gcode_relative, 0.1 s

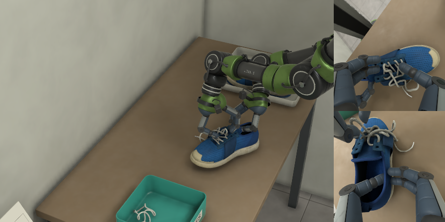R 486 17 55, 37 55 -75, 82 -57 -1, 1, tips 0 -11 128, 12 5 130, -12 8 131. L 491 112 102, -47 8 -88, 73 60 -33, 36, tips 0 27 130, 12 -25 131, -12 -26 131. Base. Camera 23 1438 1213, 37 -72 -59, -89 -45 -1

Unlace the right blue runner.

T1 G91 G1 X0.0 Y0.0 Z0.0 A0.0 B0.0 C0.0 S0.0
T2 G91 G1 X-1.0 Y-1.1 Z2.0 A0.0 B0.0 C0.0 S33.8
